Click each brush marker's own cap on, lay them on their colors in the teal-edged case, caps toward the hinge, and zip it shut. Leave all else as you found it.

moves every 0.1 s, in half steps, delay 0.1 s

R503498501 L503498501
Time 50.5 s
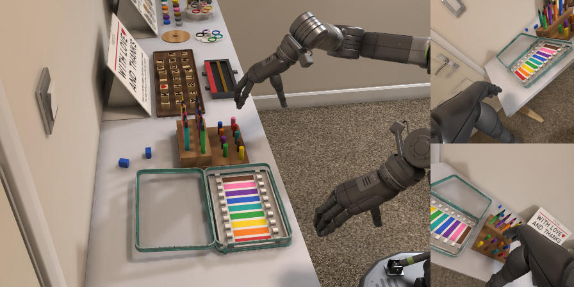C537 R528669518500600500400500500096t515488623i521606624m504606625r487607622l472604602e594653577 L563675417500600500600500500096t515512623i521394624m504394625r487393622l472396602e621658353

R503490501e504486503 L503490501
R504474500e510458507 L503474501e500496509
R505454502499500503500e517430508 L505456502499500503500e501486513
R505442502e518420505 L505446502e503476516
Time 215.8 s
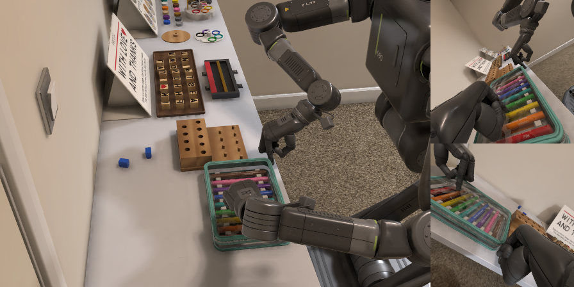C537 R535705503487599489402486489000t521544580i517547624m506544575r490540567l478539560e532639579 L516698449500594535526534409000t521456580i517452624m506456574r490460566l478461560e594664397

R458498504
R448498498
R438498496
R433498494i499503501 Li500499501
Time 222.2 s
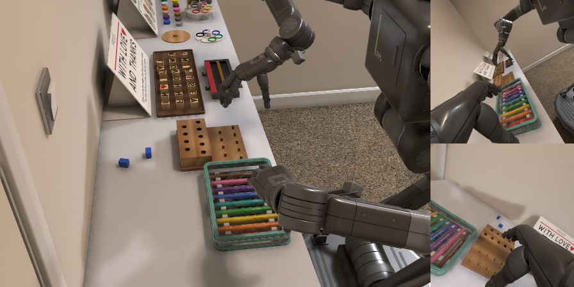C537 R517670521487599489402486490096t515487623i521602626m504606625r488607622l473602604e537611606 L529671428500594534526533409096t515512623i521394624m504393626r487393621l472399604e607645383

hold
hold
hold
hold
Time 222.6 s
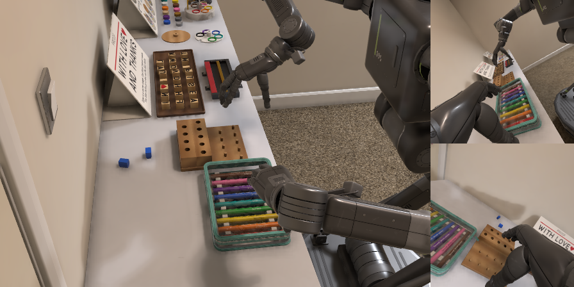C537 R517670521487599489402486490096t515487623i521602626m504606625r488607622l473602604e537611606 L529671428500594534526533409096t515512623i521394624m504393626r487393621l472399604e607645383

done
